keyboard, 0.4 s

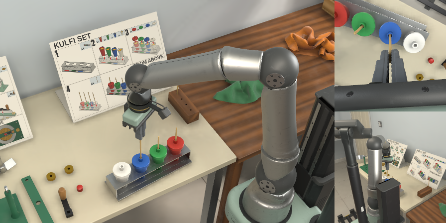R -42 1081 947, 1 100 0, -51 0 -86, 4. Base. Camera 1299, 3 72 69, 100 -4 0

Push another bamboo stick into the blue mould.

> f51 x4
